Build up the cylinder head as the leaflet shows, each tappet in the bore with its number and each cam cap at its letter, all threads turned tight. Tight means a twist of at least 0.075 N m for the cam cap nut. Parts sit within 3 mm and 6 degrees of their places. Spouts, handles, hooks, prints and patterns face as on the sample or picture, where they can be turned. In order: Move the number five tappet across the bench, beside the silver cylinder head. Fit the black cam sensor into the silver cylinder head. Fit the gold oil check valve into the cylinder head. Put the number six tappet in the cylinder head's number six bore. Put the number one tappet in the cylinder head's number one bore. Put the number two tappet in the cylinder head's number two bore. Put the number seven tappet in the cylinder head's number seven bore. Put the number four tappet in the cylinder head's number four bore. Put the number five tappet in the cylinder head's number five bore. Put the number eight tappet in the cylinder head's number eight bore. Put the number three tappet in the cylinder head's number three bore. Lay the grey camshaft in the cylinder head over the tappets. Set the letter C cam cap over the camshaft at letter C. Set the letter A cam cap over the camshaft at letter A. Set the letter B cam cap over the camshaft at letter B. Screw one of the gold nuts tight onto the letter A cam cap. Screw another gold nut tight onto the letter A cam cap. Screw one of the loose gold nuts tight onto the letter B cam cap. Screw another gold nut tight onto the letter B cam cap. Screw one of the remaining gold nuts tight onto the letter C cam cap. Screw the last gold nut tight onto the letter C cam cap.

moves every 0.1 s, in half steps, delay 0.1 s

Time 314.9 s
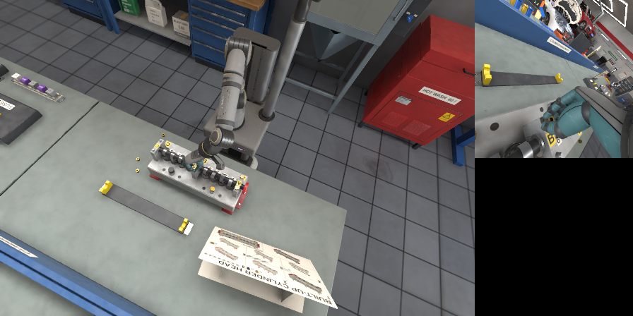C560 R474703351500600499401500488010t513526605i521546606m505552606e511625430

R472500493500472500500t499496500i498510499
R489498448500470500500t499499500i499509499
R515500432502470501500i499503500
R541500456500470500500i500499500
R551500487500472500500t508507500m500499500
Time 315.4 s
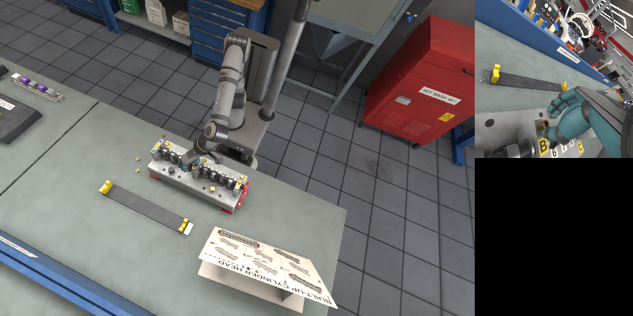C560 R473703347500600500405500467025t508519605i520556605m505555605e511626428

R530500534500472500500
R504498562500476500500t501501500i500499500
R469500560498484499500
R450502545
R451502505m499493498
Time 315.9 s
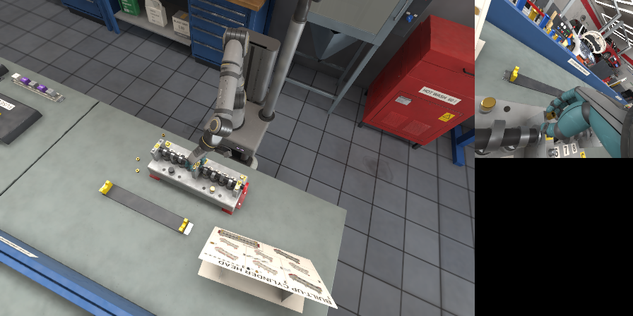C560 R475703353500600499413500451022t513524605i522560606m506557606e509626441

R467500466i498495499m500498499
R500500440502500501500i499499500
R530500439m500501500
R549500464
R551500491t509506500
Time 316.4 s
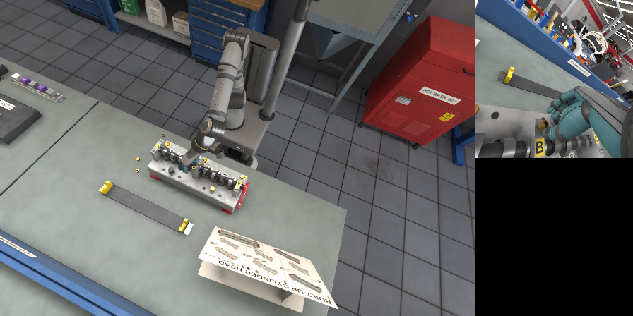C560 R472704348500600501413500451023t505519605i520555605m505554605e510625433

R526502535
R497500561t501501499
R467500560
R448502544t499499500m499493498
R451500505m499493498
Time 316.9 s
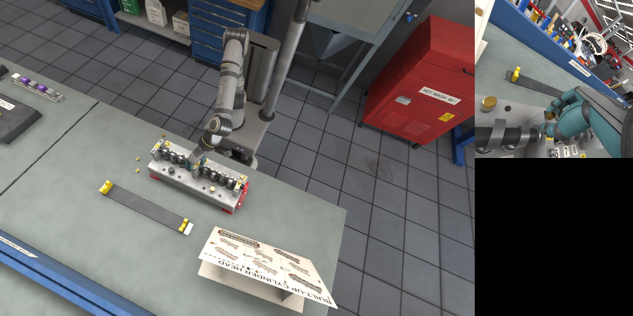C560 R476704352500600499413499450023t513524604i521559606m506560607e509625439

R467500466i499495499m500498499
R500500440i500499500m500500501
R530502439m500501501
R549500464t503502500
R553500492t510506500
